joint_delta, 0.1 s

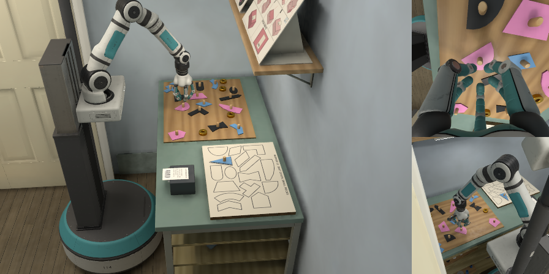R joints -29 30 115 0 35 69, 473 235 86, 0 0 -100, 77 -64 0, 34, tips 0 -25 146, 24 -8 146, 15 20 146, -15 20 146, -23 -7 147. Torso joints 673. Base. Camera 447 -1825 1353, 6 80 -60, 100 -8 -1

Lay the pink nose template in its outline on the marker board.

R486508494499499489501t500500500i500500500m500500500r500500500l500500500 B500500500
